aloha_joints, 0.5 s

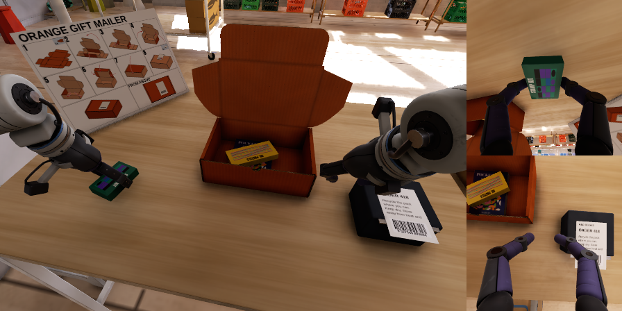R joints 137 16 -110 129 -70 1 -68, 400 -150 136, 50 -1 -87, -1 -100 1, 33, tips 0 -25 146, 0 25 146. L joints 128 58 -116 129 -70 1 53, 388 319 69, 31 -10 -95, 28 96 0, 49, tips 0 33 146, 0 -33 147. Torso joints 414. Base. Head 9 44. Camera 111 14 447, 71 11 -70, 15 -99 0
[2.232, 1.016, -2.028, 2.249, -1.226, 0.025, 0.924, 0.39, 0.000, 0.033, 0.146, 0.000, -0.033, 0.147, 2.397, 0.272, -1.914, 2.255, -1.215, 0.023, -1.193, 0.26, 0.000, -0.025, 0.146, 0.000, 0.025, 0.146, 0.414, 0.000, 0.000, 0.000, 0.151, 0.765]

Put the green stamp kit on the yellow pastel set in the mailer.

[2.223, 0.720, -1.936, 1.884, -1.217, 0.358, 0.601, 0.27, 0.000, 0.020, 0.143, 0.000, -0.015, 0.143, 2.398, 0.271, -1.913, 2.256, -1.215, 0.024, -1.191, 0.27, 0.000, -0.026, 0.146, 0.000, 0.025, 0.146, 0.414, 0.000, 0.000, 0.000, 0.151, 0.765]
